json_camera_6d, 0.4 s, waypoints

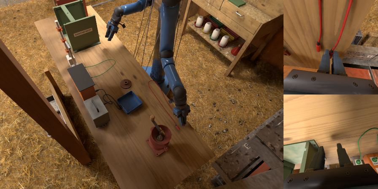R -273 -462 1494, -46 69 56, 54 72 -44, 36. L 263 179 1172, 20 85 49, 88 -37 29, 12. Base. Camera 1102, 4 -55 -84
{"right": {"position": [-0.273, -0.462, 1.494], "rotation": [0.707, -0.101, 0.700, 0.539, 0.717, -0.441], "gripper": 0.036}, "left": {"position": [0.263, 0.179, 1.172], "rotation": [-0.428, -0.377, 0.821, 0.882, -0.373, 0.288], "gripper": 0.012}, "base": [0.000, 0.000, 0.000]}

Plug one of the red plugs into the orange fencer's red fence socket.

{"right": {"position": [-0.273, -0.462, 1.495], "rotation": [0.708, -0.101, 0.699, 0.538, 0.718, -0.442], "gripper": 0.036}, "left": {"position": [0.198, 0.129, 1.150], "rotation": [-0.285, -0.430, 0.857, 0.952, -0.234, 0.200], "gripper": 0.000}, "base": [0.000, 0.000, 0.000]}
